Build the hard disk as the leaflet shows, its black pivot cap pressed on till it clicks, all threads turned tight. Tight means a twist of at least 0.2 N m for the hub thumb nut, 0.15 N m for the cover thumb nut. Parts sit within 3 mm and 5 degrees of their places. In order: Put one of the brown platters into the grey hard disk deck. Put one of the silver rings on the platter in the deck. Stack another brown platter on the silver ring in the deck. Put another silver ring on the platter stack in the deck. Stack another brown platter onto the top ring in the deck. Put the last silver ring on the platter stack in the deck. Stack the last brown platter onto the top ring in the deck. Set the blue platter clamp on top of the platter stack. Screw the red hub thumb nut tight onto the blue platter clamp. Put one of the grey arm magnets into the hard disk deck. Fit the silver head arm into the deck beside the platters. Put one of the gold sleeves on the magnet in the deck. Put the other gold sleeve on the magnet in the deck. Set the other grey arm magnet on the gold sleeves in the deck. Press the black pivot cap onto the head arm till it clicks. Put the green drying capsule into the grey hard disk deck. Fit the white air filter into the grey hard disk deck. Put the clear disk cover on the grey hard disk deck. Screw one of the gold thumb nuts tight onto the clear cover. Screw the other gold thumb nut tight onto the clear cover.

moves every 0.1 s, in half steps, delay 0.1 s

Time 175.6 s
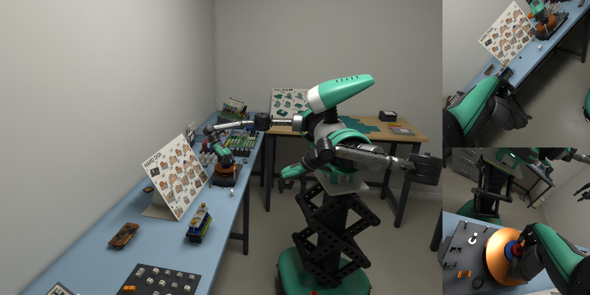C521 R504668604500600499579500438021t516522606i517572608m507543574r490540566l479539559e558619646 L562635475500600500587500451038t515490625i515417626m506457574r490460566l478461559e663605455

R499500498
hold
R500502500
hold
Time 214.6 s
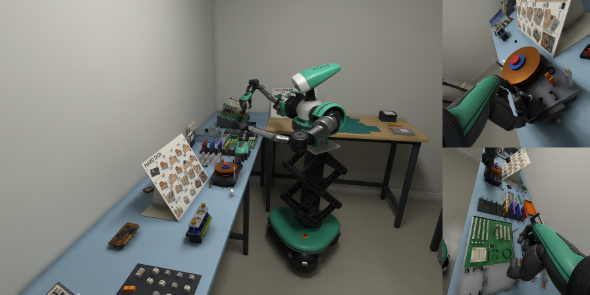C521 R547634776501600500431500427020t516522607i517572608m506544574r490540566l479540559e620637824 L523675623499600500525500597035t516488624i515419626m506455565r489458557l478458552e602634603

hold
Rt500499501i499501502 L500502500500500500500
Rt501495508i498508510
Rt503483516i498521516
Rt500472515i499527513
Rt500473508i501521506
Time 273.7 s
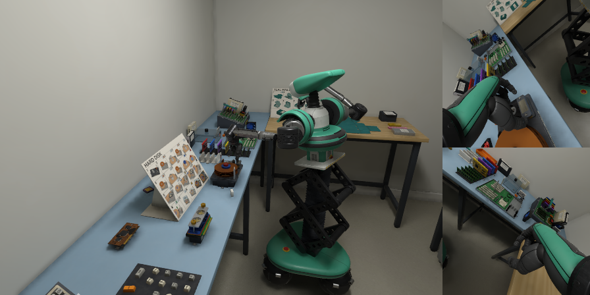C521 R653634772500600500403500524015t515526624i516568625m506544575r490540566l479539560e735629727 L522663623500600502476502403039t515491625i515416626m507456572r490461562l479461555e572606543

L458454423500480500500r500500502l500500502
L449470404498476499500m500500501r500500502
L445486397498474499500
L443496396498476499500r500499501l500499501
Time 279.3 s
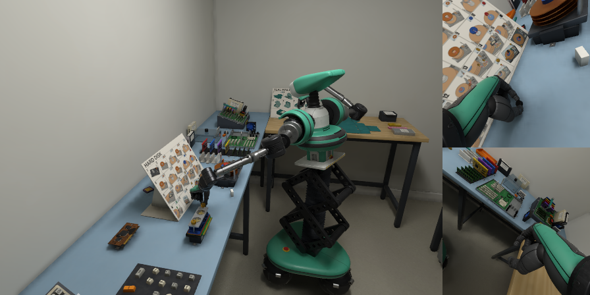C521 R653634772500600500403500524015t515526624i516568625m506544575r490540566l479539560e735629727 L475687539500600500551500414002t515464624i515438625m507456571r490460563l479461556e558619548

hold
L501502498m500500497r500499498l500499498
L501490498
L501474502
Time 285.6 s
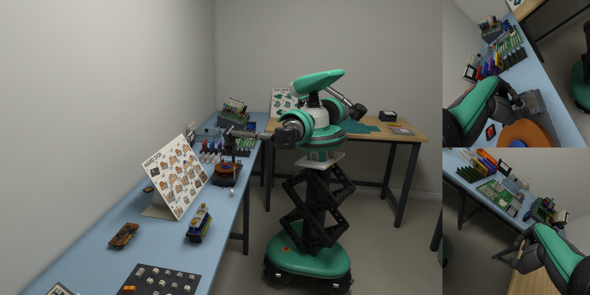C521 R653634772500600500403500524015t515526624i516568625m506544575r490540566l479539560e735629727 L515665624500600501493501400012t515472625i515434625m507456572r490459562l478460558e570607543

L501478504m500500502r500500502
L501476504r500500502
L499486502
Lr500500501
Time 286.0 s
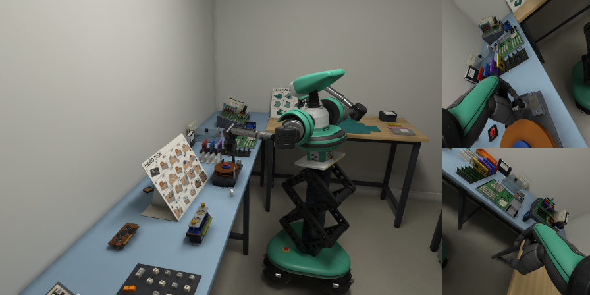C521 R653634772500600500403500524015t515526624i516568625m506544575r490540566l479539560e735629727 L515662625500600501493501400012t515472625i515434625m506457574r490459564l479461560e570607543

Lr500501501
hold
Lt500494499i500504500
hold
Lt500494499i500504500
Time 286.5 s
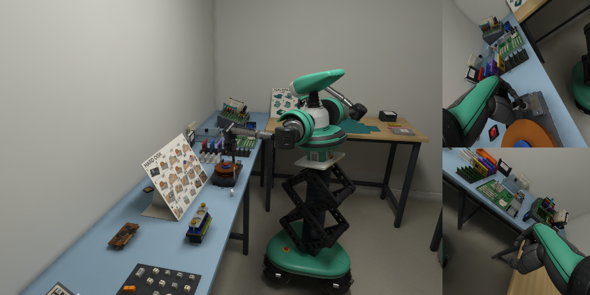C521 R653634772500600500403500524015t515526624i516568625m506544575r490540566l479539560e735629727 L515662625500600501493501400009t515470624i515435625m506457574r490460566l479461560e569607543

Lt500496500i501504500
Li501504500
Lt500497500i501504500
Lt500497500i500504500
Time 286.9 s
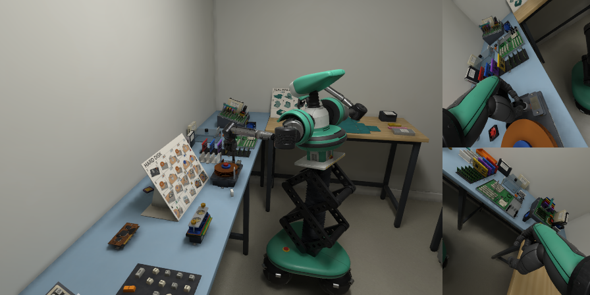C521 R653634772500600500403500524015t515526624i516568625m506544575r490540566l479539560e735629727 L515662625500600501493501400002t515465624i516440625m506456574r490460566l479461560e569607543

Lt500496500i500504500
Li500504500
Lt499496500i500504500
Lt499496500i500505500
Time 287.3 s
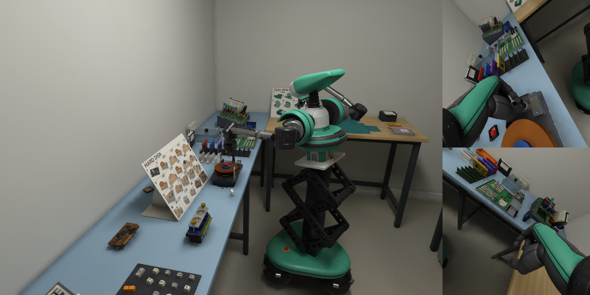C521 R653634772500600500403500524015t515526624i516568625m506544575r490540566l479539560e735629727 L515662625500600501493501400000t516461624i516445625m506456574r490460566l479461560e569607543

Lt500496500
L500502500t501495498i501506498m500500499l500500499
L500506500t501487496i502514495m500500497r500499498l500500498
L502510501t500494498i501506498r500500497l501500497
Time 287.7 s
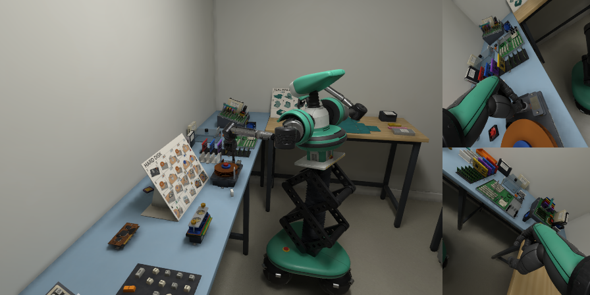C521 R653634772500600500403500524015t515526624i516568625m506544575r490540566l479539560e735629727 L515662625500600501493501400000t515459624i516448626m506456574r490460566l479461559e569607543

L502512501m500500497r500500497
L500512500t501496498m500500497r500500497l501500497
L500516500t501491497i501509497m500500497l500499498
L500520500t502490497i502510497r500499498
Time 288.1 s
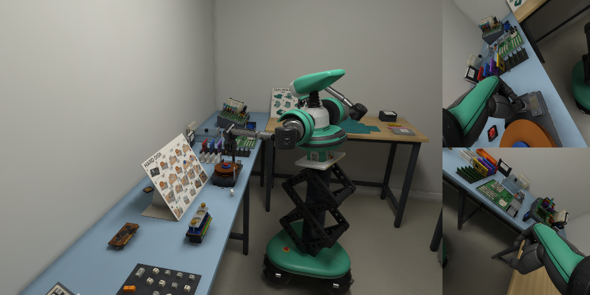C521 R653634772500600500403500524015t515526624i516568625m506544575r490540566l479539560e735629727 L515663625500600501493501400000t514459624i517448626m506456570r490460562l479461556e569607543

L498524499t502488496i502511496m500500498l500499499
L500528500t502487496i502512496r500499498
L500532500t502486495i502512495l500500499
L496502501500500500500t502485495i502513495m500500499r500499498l500500499
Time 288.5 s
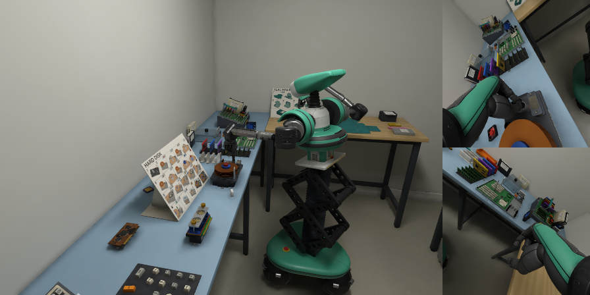C521 R653634772500600500403500524015t515526624i516568625m506544575r490540566l479539560e735629727 L515664625499600501494501400000t514459624i517449625m506456568r490459560l479460555e569607543

L496502501499500498500t503484494i503515494m500499498
Lt503483494i503517493l500499499
Lt502484494i502515494r500499499
Lt501482493i499516493m500500499l500499499
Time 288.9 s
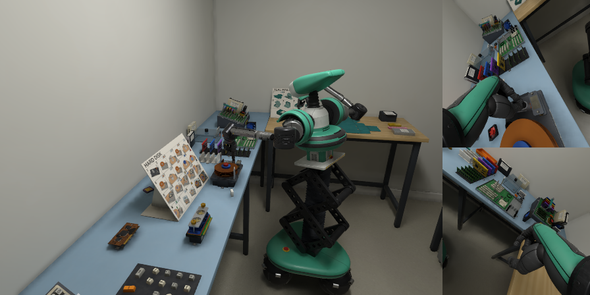C521 R652634772500600500403500524015t515526624i516568625m506544575r490540566l479539560e735629727 L514663625500600501494501400000t516459625i520449626m506455566r490458559l478459553e569607544

Li499517492m500500499r500499499
L502504501t502481492i498518491l500500499
L498488499t504484494i502514494
L498462499t502497498i499501498m500501504r500502503l501502502
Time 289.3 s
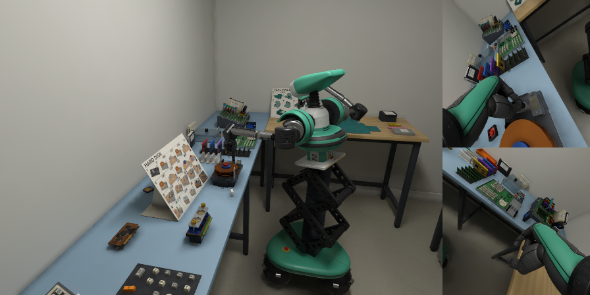C521 R653634772500600500403500524015t515526624i516568625m506544575r490540566l479539560e735629727 L515663625500600501494501400000t514459624i519450625m506455565r490457558l478459552e569607544

L478444510500486500500t501512500i495487500m500502508r500503506l501503504
L450440527500462500500t501516500i494483500m500501508r500501504l500501504
L423446542498444499500t501514501m500500506r500500502l500500503
L406452552498436499500m500500502r500500502l500500502
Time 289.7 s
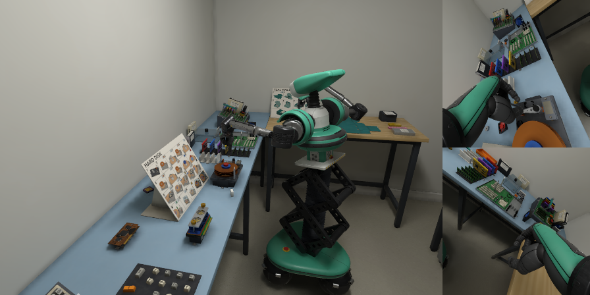C521 R653634772500600500403500524015t515526624i516568625m506544575r490540566l479539560e735629727 L508652629500600500512500401007t515469624i516438625m506457573r490459562l478461556e567606545

L397464555500432500500i499497500m500500501
L392478556501430502500r500500502l501500502
L389496553499430502500r500500502
L389510547499430502500
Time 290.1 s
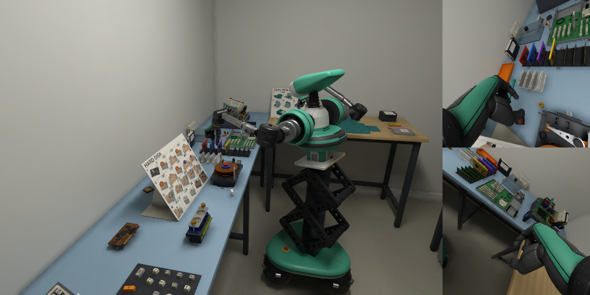C521 R653634772500600500403500524015t515526624i516568625m506544575r490540566l479539560e735629727 L486645640501600500558499418014t515474625i515433625m506457574r490459564l479461558e552607553

L384524539499430504500l500500501
L383534529499430504500
L384540519499430504500e441556587
L386544506499430504500
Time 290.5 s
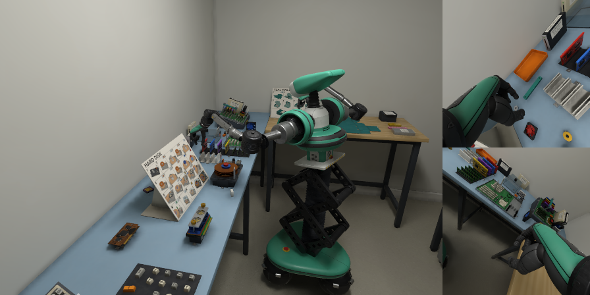C521 R653634772500600500403500524015t515526624i516568625m506544575r490540566l479539560e735629727 L461651648502600501590499457014t515474625i515433625m506457574r490460566l479461560e535621569

L389548495497430503500
L390554483497430503500
L396554470497430503500
L406556456497432503500
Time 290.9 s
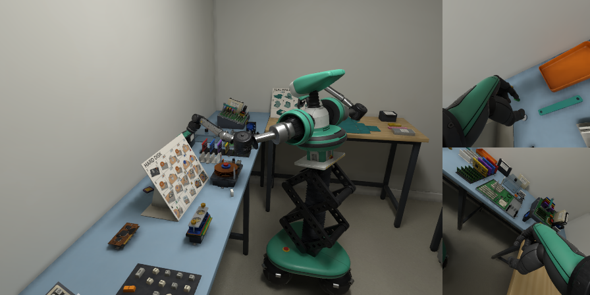C521 R653634772500600500403500524015t515526624i516568625m506544575r490540566l479539560e735629727 L438661646501600502600499508014t515474625i515433625m506457574r490460566l479461560e526629589

L427552450497440503500
L450546448497450503500
L474534459497464503500
L489520480
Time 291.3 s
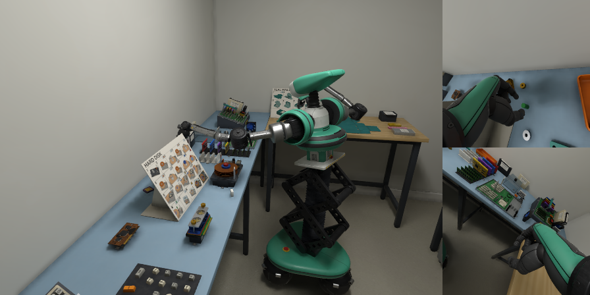C521 R653634772500600500403500524015t515526624i516568625m506544575r490540566l479539560e735629727 L424672636501600501588498547014t515474625i515433625m506457574r490460566l479461560e523630608

L498510493
hold
hold
R500500500
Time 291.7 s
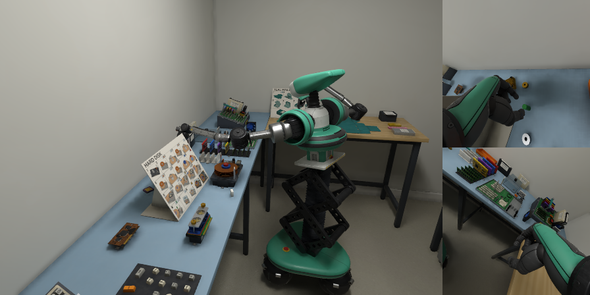C521 R653634772500600500403500524015t515526624i516568625m506544575r490540566l479539560e735629727 L423674635500600500586500550014t515474625i515433625m506457574r490460566l479461560e523631610

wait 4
L501516498500498500500
L499532496
L501538496500498500500
L501532498
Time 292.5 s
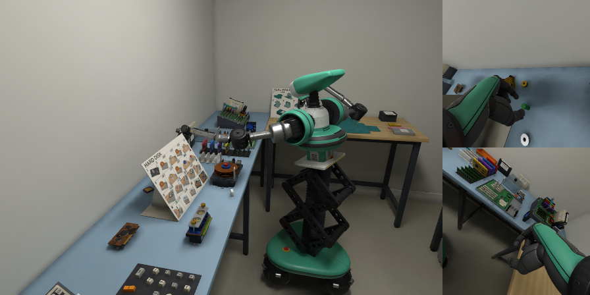C521 R653634772500600500403500524015t515526624i516568625m506544575r490540566l479539560e735629727 L423678634500600500586500551014t515474625i515433625m506457574r490460566l479461560e523632611

L500526500
L500518500
hold
hold
